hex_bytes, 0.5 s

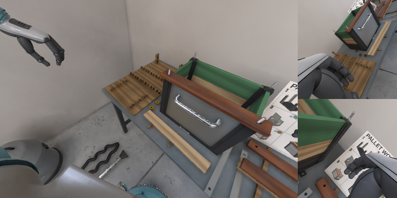R 483 357 115, -3 100 2, 51 0 86, 63, tips 15 8 125, 24 86 125, 7 86 125. L -362 218 378, 0 100 0, -94 0 -34, 22, tips 15 -28 124, 24 -65 125, 6 -65 125. Base. Head 20 49. Camera 559, 0 75 66, 100 0 0

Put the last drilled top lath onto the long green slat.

386878BFC7FD7C7A4857F800800800800800800800800800800800800800800800C31800800800800800800800800800800800800800800
